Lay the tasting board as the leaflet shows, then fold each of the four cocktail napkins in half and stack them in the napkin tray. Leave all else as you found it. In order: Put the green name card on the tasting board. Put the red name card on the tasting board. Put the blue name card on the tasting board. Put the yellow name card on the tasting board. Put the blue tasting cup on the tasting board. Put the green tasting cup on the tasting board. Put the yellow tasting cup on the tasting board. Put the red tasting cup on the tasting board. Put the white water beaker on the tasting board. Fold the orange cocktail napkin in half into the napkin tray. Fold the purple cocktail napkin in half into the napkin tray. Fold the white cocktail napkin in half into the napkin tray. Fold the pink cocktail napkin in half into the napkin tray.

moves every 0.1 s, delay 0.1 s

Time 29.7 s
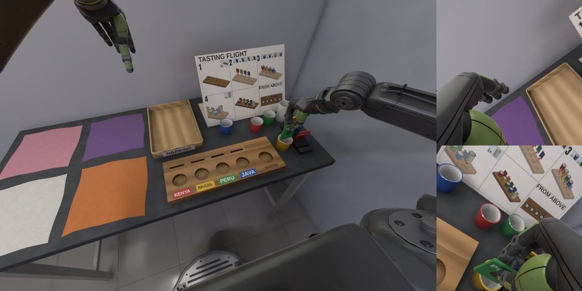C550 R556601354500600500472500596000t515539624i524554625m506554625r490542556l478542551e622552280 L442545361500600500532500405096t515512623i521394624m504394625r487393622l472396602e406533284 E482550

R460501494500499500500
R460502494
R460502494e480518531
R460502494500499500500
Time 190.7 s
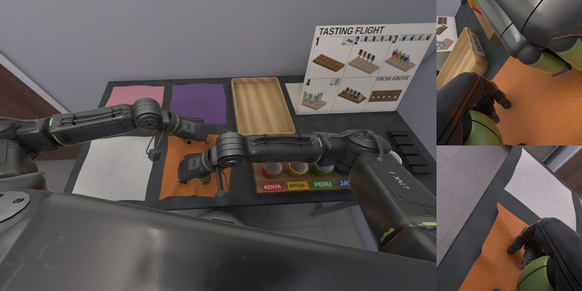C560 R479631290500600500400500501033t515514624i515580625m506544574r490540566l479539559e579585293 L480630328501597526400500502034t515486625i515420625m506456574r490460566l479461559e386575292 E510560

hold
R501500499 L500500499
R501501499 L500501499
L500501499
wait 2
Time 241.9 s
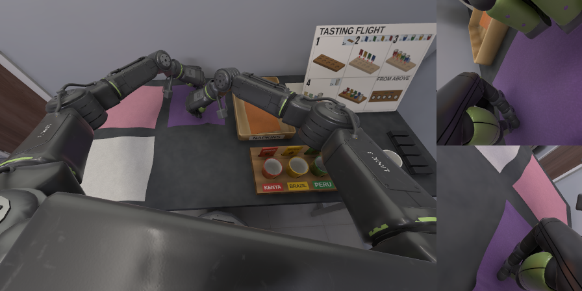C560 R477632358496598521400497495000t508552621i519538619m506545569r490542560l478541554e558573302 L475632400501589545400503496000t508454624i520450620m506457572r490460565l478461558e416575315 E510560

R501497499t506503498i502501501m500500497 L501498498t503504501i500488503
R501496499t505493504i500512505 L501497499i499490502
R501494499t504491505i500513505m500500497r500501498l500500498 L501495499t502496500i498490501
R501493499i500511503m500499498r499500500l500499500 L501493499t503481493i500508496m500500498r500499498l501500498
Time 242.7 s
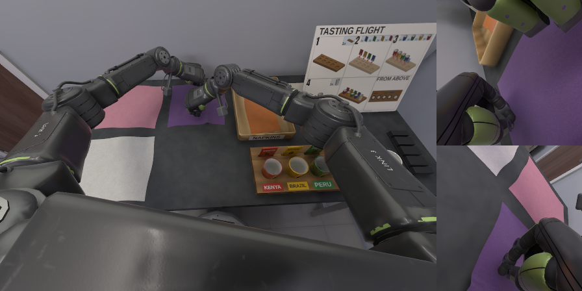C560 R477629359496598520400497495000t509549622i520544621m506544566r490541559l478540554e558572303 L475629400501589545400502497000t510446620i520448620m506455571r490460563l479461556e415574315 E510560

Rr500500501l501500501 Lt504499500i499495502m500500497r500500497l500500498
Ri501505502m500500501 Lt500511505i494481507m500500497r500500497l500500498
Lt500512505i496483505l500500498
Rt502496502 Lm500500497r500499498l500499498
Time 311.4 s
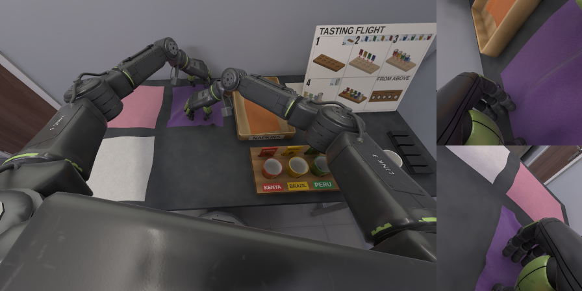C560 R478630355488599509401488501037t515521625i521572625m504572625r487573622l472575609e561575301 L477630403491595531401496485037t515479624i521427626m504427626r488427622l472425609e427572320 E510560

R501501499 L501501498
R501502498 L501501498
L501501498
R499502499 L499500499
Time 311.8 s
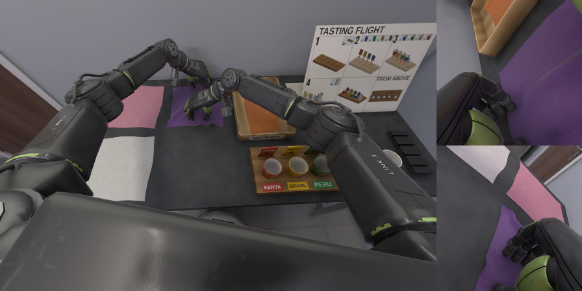C560 R478630355488599510401488501037t514521624i521572625m504572625r487573622l472575609e561576301 L477630403492595531401496485037t515479624i521427626m504427626r488427622l472425609e427572320 E510560

R497502499 L497500499
R497502499t501501500 L496500499
R497503499t501503499 L495500499i501501499
R496503498t501505499 L495500498i501502499
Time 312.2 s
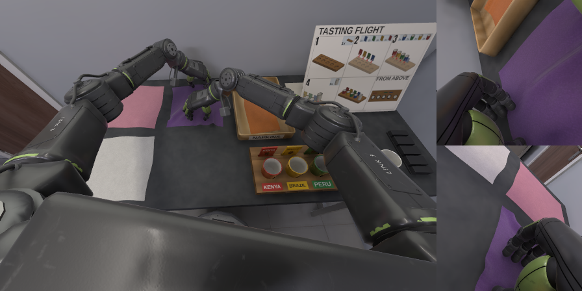C560 R477630356489599510401489501041t515517625i521572625m504572625r487573622l472575609e559575302 L475630404492595531401496485037t515479624i521426626m504427626r488427622l472425609e426573320 E510560

R496503498 L496500498i501503499
R495502498t501508500 L496500499
R494502498t501510499 L496500499
R495502498t501510499 L495499499i500502500
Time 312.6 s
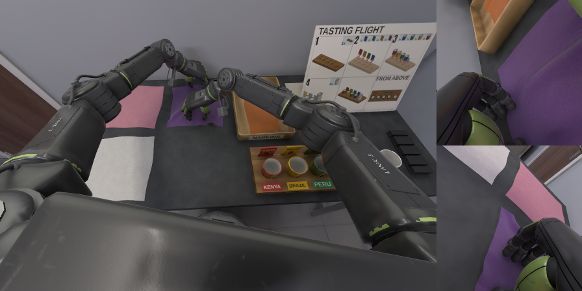C560 R475630356489599510401489501040t515517625i521572625m504572625r487573622l472575609e558575302 L473631403492595531401496485037t515479624i522427625m504427626r488427622l472425609e425573319 E510560

R495502498 L495499498i499503500
R496502498t501507500 L496500498
R496502498 L497500499i499502501
R496502498 L496499499
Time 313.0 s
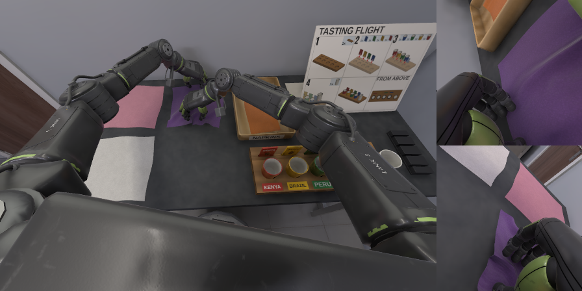C560 R473630356489599510401489501036t514521625i521572625m504572625r487573622l472575609e556575302 L472631403492595531401496485037t515479624i521428625m504427626r488427622l472425609e424573319 E510560

R495502498 L496500499i500502500
R494502498t502507499 L496500499
R495502498 L496500499
R496502498 L496500498
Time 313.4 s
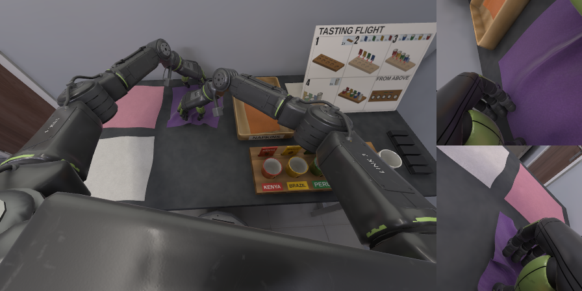C560 R472630355489599510401489501036t515522624i521572625m504572625r487573622l472575609e555575302 L470630403492595531401496485036t515479624i521428626m504427626r488427622l472425609e423573319 E510560

R496502498 L496500498i501502500
R497502498
Rt502505499
hold
Li500502499
Rt502504499
L500500497
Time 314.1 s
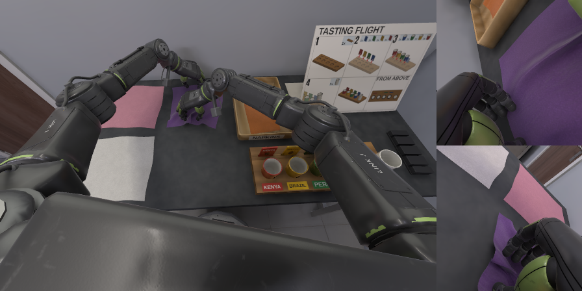C560 R471630356489599510401489501036t515522624i521572625m504572625r487573622l472575609e554575302 L469631403492595531401496485036t515479624i521428625m504427626r488427622l472425609e422573318 E510560

Rt502504500 L501500495
L503500495
L504500495
L504500496
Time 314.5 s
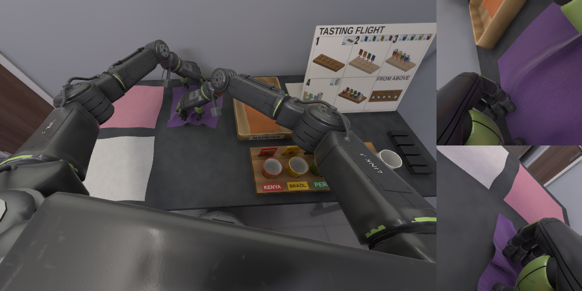C560 R471630356489599510401489501036t515521624i521572625m504572625r487573622l472575609e554575302 L470631402491595531401496484035t515479624i521430625m504427626r488427622l472425609e421573318 E510560

L505499498i501499501
L506499498i501498501
L507499498i501496501
L507500499i501495501
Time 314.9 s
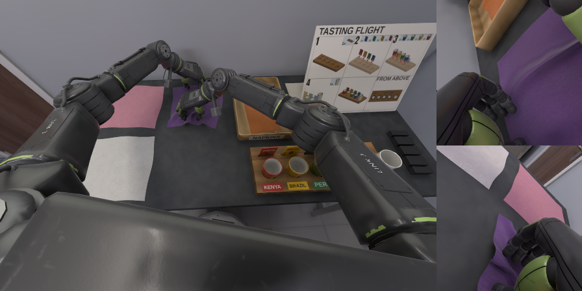C560 R471630356489599510401489501037t515521624i521572625m504572625r487573622l472575609e554575302 L471631402491595531401496484034t515479624i521432625m504427626r488427622l472425609e421573318 E510560

L507500499i501494501
L507499499i501492502
L507499499i501491502
Li501491502
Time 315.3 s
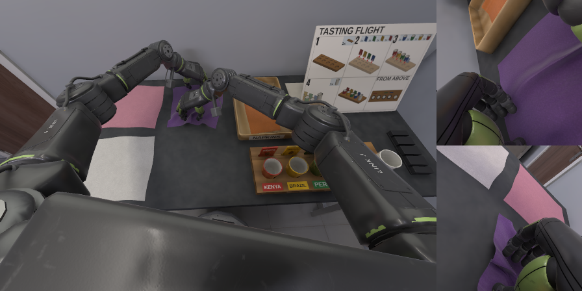C560 R471630356489599510401489501036t515521624i521572625m504572625r487573622l472575609e554575302 L473631402491595531401496484035t515479624i521431625m504427626r488427622l472425609e422573319 E510560

Li500491501
Li500490501
hold
hold
Li501492501
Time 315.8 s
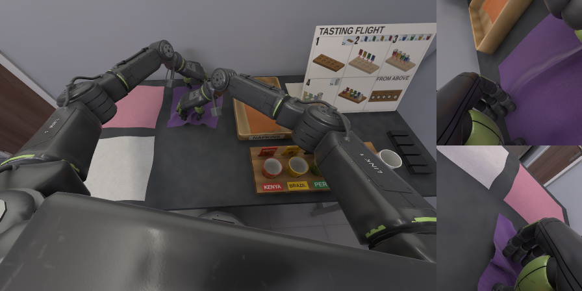C560 R471630356489599510401489501036t515521624i521572625m504572625r487573622l472575609e554575302 L473630402491595531401496484036t515479624i521428626m504427626r488427622l472425609e423573319 E510560

hold
Rt502504500 L505500499
L507501499
L507501499
L507501499i500492500
L508501499
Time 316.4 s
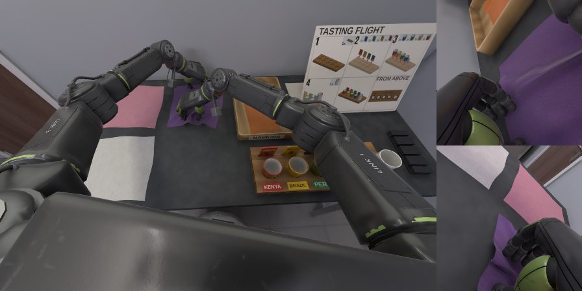C560 R471630356489599510401489501036t515521625i521572625m504572625r487573622l472575609e554575302 L474630402491595531401496484036t515479624i521428626m504427626r488427622l472425609e424573319 E510560

L508500499
L507500499
Rt502504499 L506500499i501495501
Li501496501
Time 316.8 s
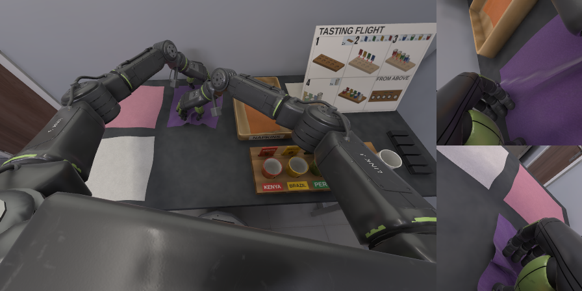C560 R471630356489599510401489501036t515521625i521572625m504572625r487573622l472575609e554575302 L476631402491595531401496484038t515479624i521425625m504427626r488427622l472425609e425573319 E510560

hold
Li501497501
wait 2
L501497498i501497501
L502494498
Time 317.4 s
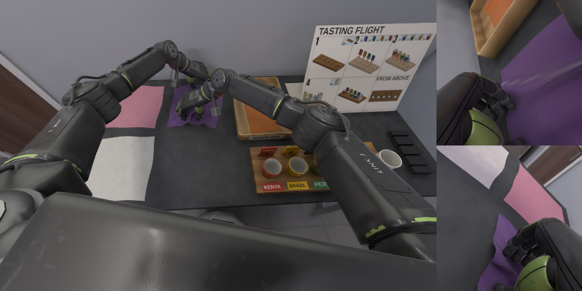C560 R471630356489599510401489501036t515521624i521572625m504572625r487573622l472575609e554575302 L477630402491595531401496485038t515479624i521425626m504427626r488427622l472425609e425573319 E510560

L505493499i500499500
L508494499i499503499
L509496499i499504499
Rt502503500 L509498499
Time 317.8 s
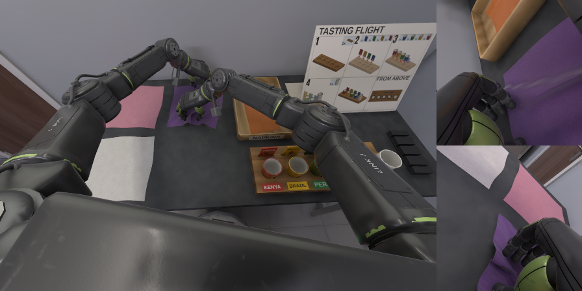C560 R471630355489599510401489501036t515521624i521572625m504572625r487573622l472575609e554575302 L479629402491595531401496485037t515479624i521426626m504427626r488427622l472425609e426572320 E510560

L508501498
L506504498e506499502
L503504498
L500502499
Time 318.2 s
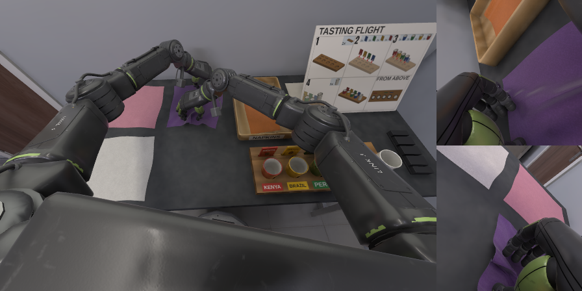C560 R471630355489599510401489501037t515521624i521572625m504572625r487573622l472575609e554575302 L481630402491595531401496485037t515479624i521427626m504427626r488427622l472425609e427572320 E510560

L498501498
L497500498
L496500499
L495500499i500502500
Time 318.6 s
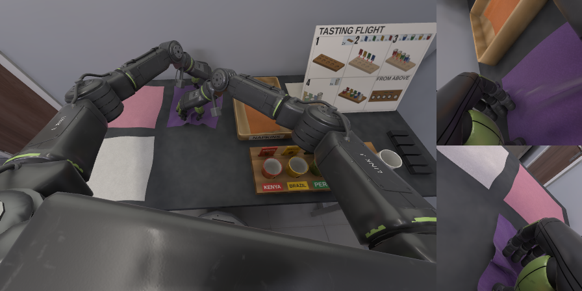C560 R471630356489599510401489501036t515521624i521572625m504572625r487573622l472575609e554575302 L481630402492595531401496485038t515479624i521426626m504427626r488427622l472425609e426572320 E510560

L495500499i500503500
L496500499
L496501499
L495501498i501503499
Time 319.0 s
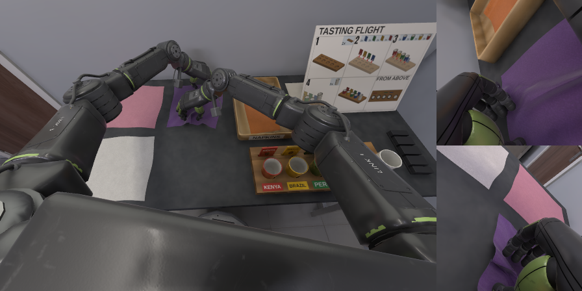C560 R471630356489599510401489501036t515521624i521572625m504572625r487573622l472575609e554575302 L479630402492595531401497485037t515479624i521426626m504427626r488427622l472425609e426573320 E510560

L495500498
L495500499i501504499
Rt503503500 L496500499
L496500499i500502500
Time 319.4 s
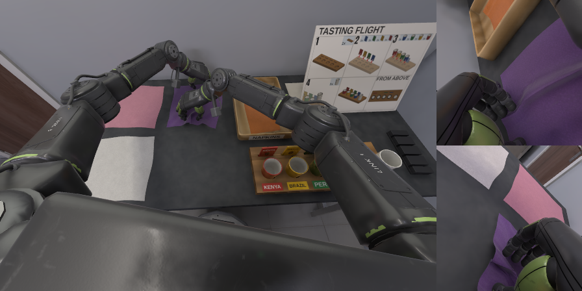C560 R471630356489599510401489501036t515521624i521572625m504572625r487573622l472575609e554575302 L477630402492595531401496485036t515479624i522428625m504427626r488427622l472425609e424573319 E510560

L496500498
L495500498i499502500
L495500499
L496500499
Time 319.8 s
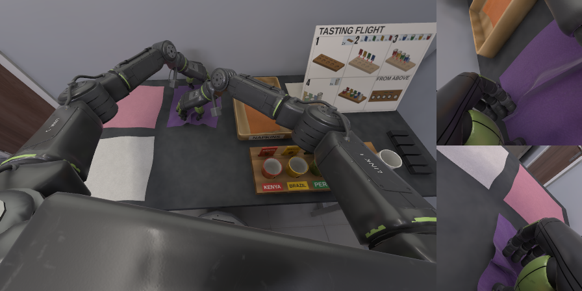C560 R471630356489599510401489501037t515521624i521572625m504572625r487573622l472575609e554575302 L475630402492595531401496485036t515479624i521429625m504427626r488427622l472425609e423573319 E510560

L497500499
L497500499i500501500
L496500499
L495500499
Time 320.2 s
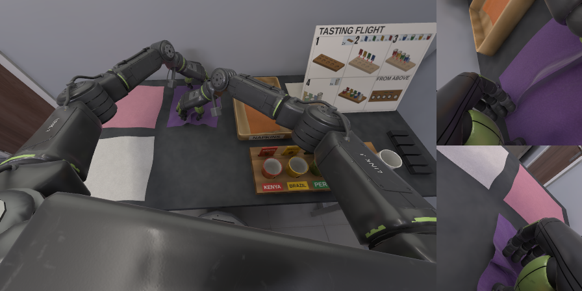C560 R471630356489599510401489501036t515521624i521572625m504572625r487573622l472575609e554575302 L473630402492595531401496485036t515479624i521428625m504427626r488427622l472425609e422573319 E510560

L495500498
L495500498
L496500499
L496500499
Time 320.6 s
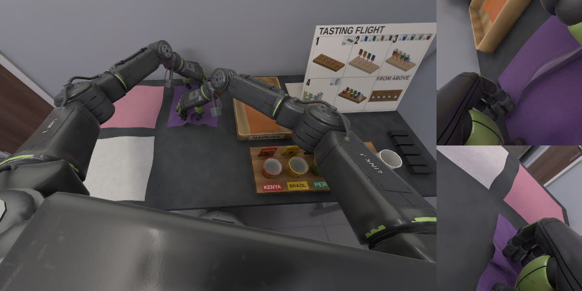C560 R471630356489599510401489501037t515521624i521572625m504572625r487573622l472575609e554575302 L472630402492595531401497485037t515479624i521428625m504427626r488427622l472425609e421573318 E510560

hold
Rt502503500 Li501502500
hold
hold
R499502498500501499500 L500500498500501500500
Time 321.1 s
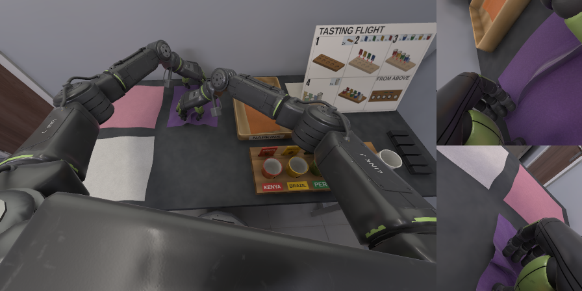C560 R471630356489599510401489501037t515521624i521572625m504572625r487573622l472575609e554575302 L471630402492595531401497485037t515479624i521427626m504427626r488427622l472425609e421573318 E510560

R499502498500501498500 L500499498501501498500
R499501499499500496500 L501499497501502496500
R500500499499500495500 L501498497501502495500
R500499500500501495500 L501497498501502495500i499500500
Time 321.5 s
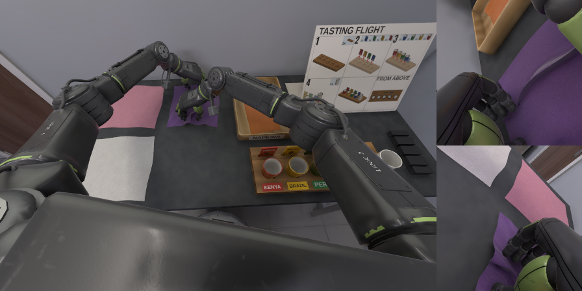C560 R471631356495599509400495502036t516522625i521572625m504572625r487573622l472575609e551573302 L471631401498595532401502487036t515479624i522429625m504427626r488427622l472425609e420574317 E510560

R500498500500501495500 L502496498501502495500i500499500
R500497499500501495500t500501500 L502496497501502495500
R501497499500500496500t499498500 L501496497501501496500i500499500
R501497499500500497500t498498500 L501498498500501497500
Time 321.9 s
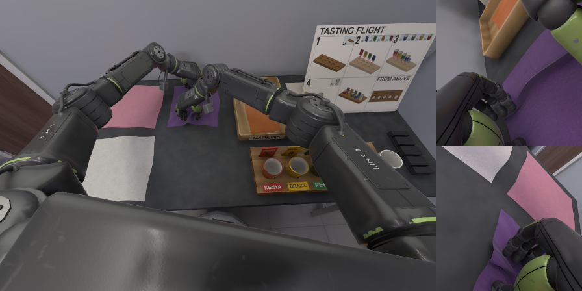C560 R471630356503600509400502502034t517523624i521572625m504572625r487573622l472575609e548571303 L472630401505594534401509490036t515479624i521428625m504427626r488427622l472425609e419576316 E510560

R501498500500500498500 L501498499500501498500
Rt499499500 L502498498
hold
hold
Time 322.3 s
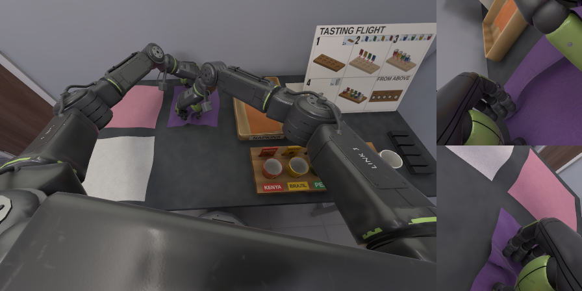C560 R471630356504600509400504502036t515522624i521572625m504572625r487573622l472575609e547570303 L472630401507594533401511490036t515479624i521428625m504427626r488427622l472425609e419576315 E510560

R500500498 L501500498
R501501498 L501502498
R501502498 L502502499
L502501499
R502501498 L503501499
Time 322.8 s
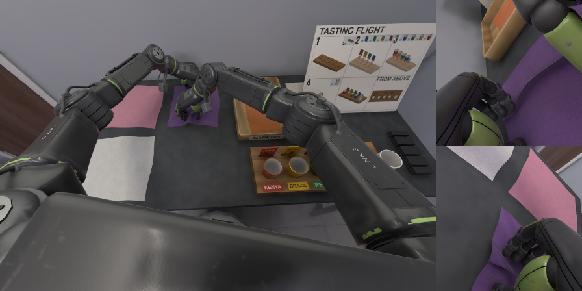C560 R471631356504600509400504502036t515522624i521572625m504572625r487573622l472575609e547570303 L472630401507594533401511490037t515479624i521428625m504427626r488427622l472425609e420577316 E510560

R503501499 L504501499
R504501499500500499500 L505501499
R505501499 L505501499
R505501499 L505501499500500499500t501496500
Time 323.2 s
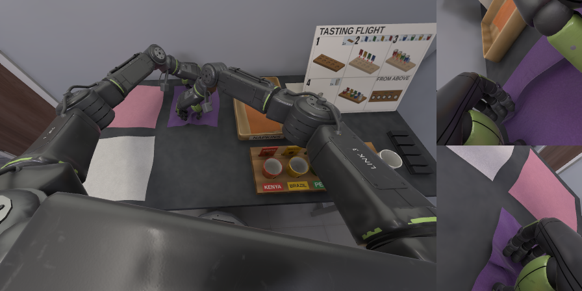C560 R471631357504600509400504503037t515522624i521574625m504572625r487573622l472575609e548570303 L474630401507594534401511490039t514482624i521428625m504427626r488427622l472425609e421577316 E510560

R505501499 L506501499
R506501499i500497500 L506501499t502495500
R506501499 L507501499
R506501499i500496500 L507501498t503494500
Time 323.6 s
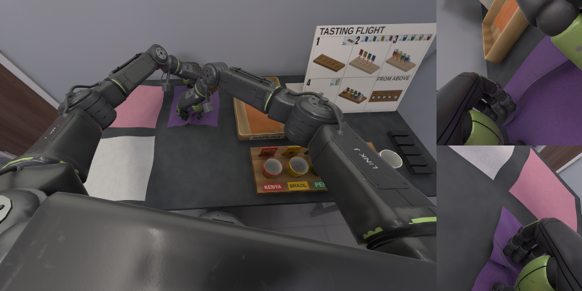C560 R472631357504600509400504502038t515522624i521575626m504572625r487573622l472575609e549571303 L475630401507594534401511490039t514481624i521428625m504427626r488427622l472425609e422577317 E510560

R506502499i500495499 L506501498
R506502499i500494499 L506501498
R506502499i500493499 L506501498t503495500
R506501499 L506501499t504495500
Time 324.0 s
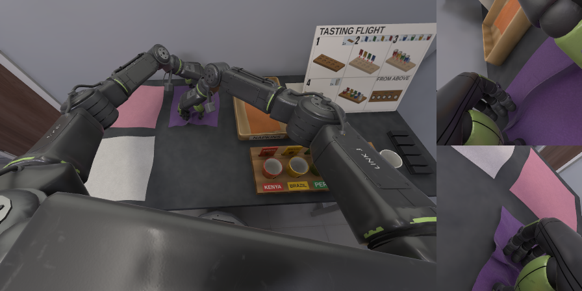C560 R473631357504600509400504502037t515522624i521574625m504572625r487573622l472575609e550571303 L477630401507594534401511490037t514479625i521428625m504427626r488427622l472425609e423577317 E510560

R506501499i500494499 L506501499
R505501500e500497500 L506501498t504496499
R505501500i500497500 L506502498
Lt503497499
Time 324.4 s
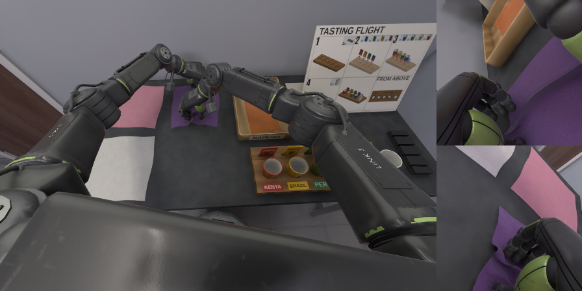C560 R474631357504600509400504502035t515522624i521571625m504572625r487573622l472575609e551570304 L479630402507594534401511490035t515477625i521428625m504427626r488427622l472425609e424577317 E510560

Ri500498500
R503501499
Ri500499500 L502501497
Lt502498500
hold
Lt502504500i500494500m500495500r500494500l500494500
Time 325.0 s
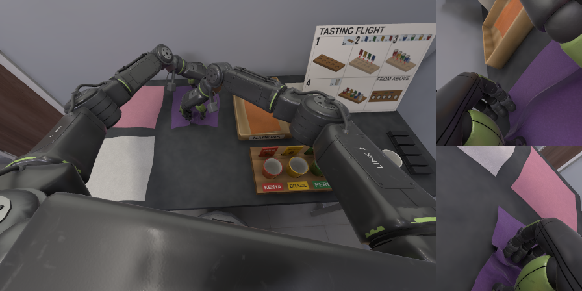C560 R475631357504600509400504502036t515522624i521571625m504572625r487573622l472575609e551570304 L479630402508594534401511490035t515478624i521428625m504427626r488427622l472425609e424577317 E510560

Ri500499500 L501499498t502510500i500490500m500491500r500491500l501493500
L501496498t502512500
Ri499500500 L500493498t502512500l500495500
L500490498t500506500r500498500
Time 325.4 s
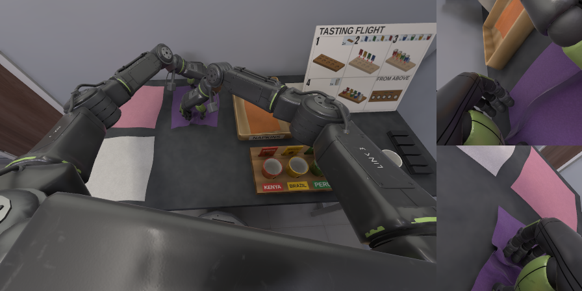C560 R475631356504600509400504502036t515522624i521572625m504572625r487573622l472575609e551570303 L479629401508594534401512490055t517489624i521418625m504419626r488418622l473418609e423577317 E510560

L501489499t498500500
L501489499
L500490499
L499490499500500501500e498493501
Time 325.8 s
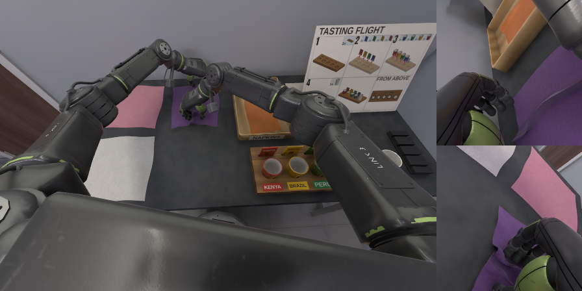C560 R475631356504600509400504502036t515521624i521572625m504572625r487573622l472575609e551570304 L479625401508594533401512490056t515489624i521418625m504418626r488417622l472415609e422575317 E510560

L497492499500499502500e498492503
Ri500501500 L495495499500499504500
L494497498499499505500
Ri501501500 L493498498499499505500
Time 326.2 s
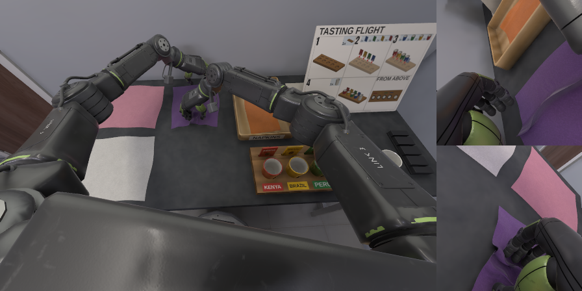C560 R475631356505600509400504502036t515522624i521572625m504572625r487573622l472575609e551570304 L477623401502594533401506489056t515489624i521418625m504418626r488417622l472415609e421572318 E510560

L492499499500499505500
L492499499500499505500
L492499498499499506500
L493499498499499505500
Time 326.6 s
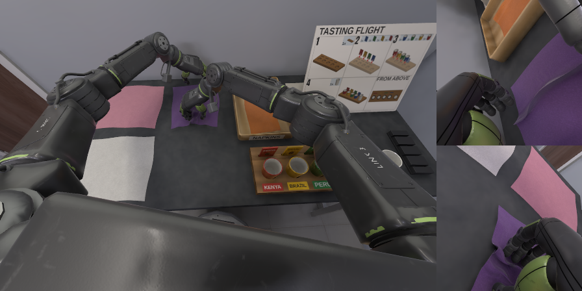C560 R475631356505600509400504502036t515521624i521572625m504572625r487573622l472575609e551570303 L473624401494595532401498487056t515489624i521418625m504418626r488417622l472415609e420570318 E510560

L496501499500499503500
L498505499500499502500
Ri499501500 L500507498
L501508498
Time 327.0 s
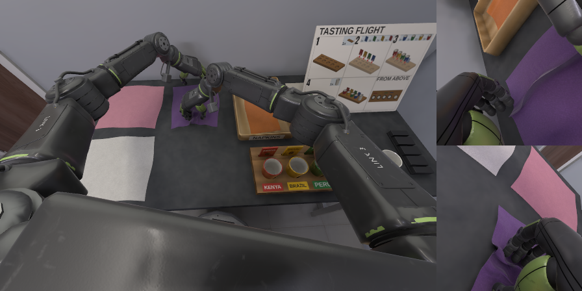C560 R475631357505600509400504502036t515522624i521572625m504572625r487573622l472575609e551570303 L471626401491594531401495486056t515489624i521418625m504418626r488417622l472415609e420570318 E510560

L501507499
Ri500501501 L501505499
L501503499
L501502498
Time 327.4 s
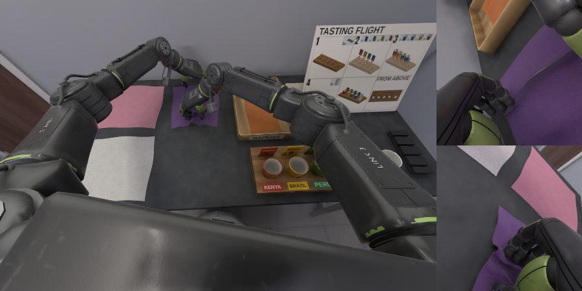C560 R475631356505600509400504502036t515522624i521572625m504572625r487573622l472575609e551570304 L471629401491594532401495486056t515489624i521418625m504418626r488417622l472415609e421572318 E510560

hold
L500499499
Ri500502500 L500499499
hold
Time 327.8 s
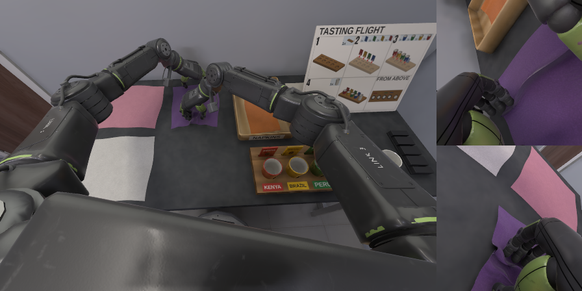C560 R475631356505600509400504502036t515521624i521572625m504572625r487573622l472575609e551570304 L471629401491594532401495486056t515489624i521418625m504418626r488417622l472415609e421572318 E510560

hold
L501500499
L501502499
L500502498
L499501498
L498500499
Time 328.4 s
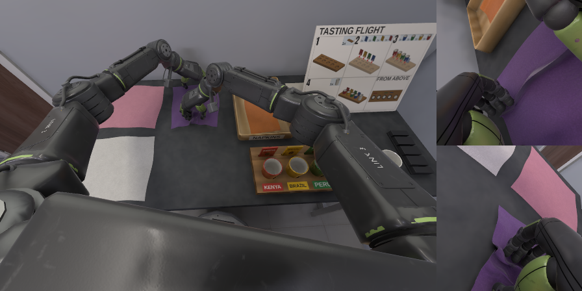C560 R475631356505600509400504502036t515522624i521572625m504572625r487573622l472575609e551570304 L471630401491594531401495486056t515489624i521418625m504418626r488417622l472415609e421573318 E510560

L497500499
L496500499i500501500
L496500498i500502500
L495500498i500503500
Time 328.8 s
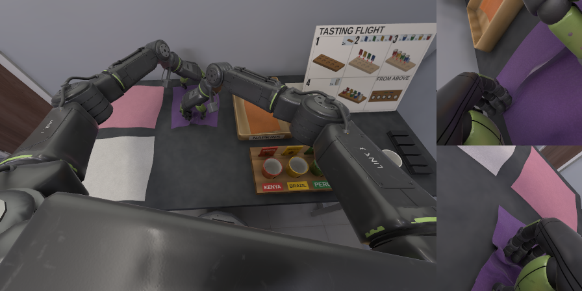C560 R475631357505600509400504502036t515521624i521573625m504572625r487573622l472575609e551570304 L469630401491594532401495486057t515489624i521416625m504418626r488417622l472415609e420573318 E510560

L495500499i500504500
L496500499
Ri499501501 L496499499
L496499498i500505500
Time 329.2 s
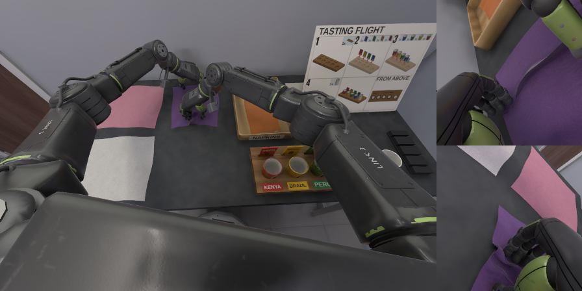C560 R475631357505600509400504502036t515521624i521573625m504572625r487573622l472575609e551570304 L468630401491594532401496486057t515489624i521416625m504418626r488417622l472415609e419573317 E510560

L496500498
L497500499
Ri500502500 L496499499i501503500
L496499499
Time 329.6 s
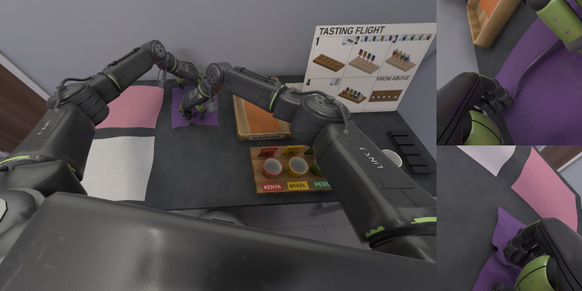C560 R475631357504600509400504502036t515522624i520572626m504572625r487573622l472575609e551570304 L466630401491594532401495486056t515489624i521418625m504418626r488417622l472415609e418573317 E510560

Ri500502500 L496500499i501503500
L496500498
L496500498
Ri500502500
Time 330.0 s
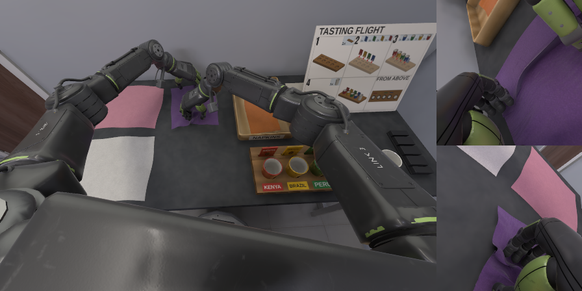C560 R475631357504600509400504502036t515521624i521572625m504572625r487573622l472575609e551570304 L464630401491594532401495486056t515489624i521418625m504418626r488417622l472415609e417573316 E510560

hold
Li500503500
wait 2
R501498499 L500497499
R501495499 L500494499
R501491499 L501491499
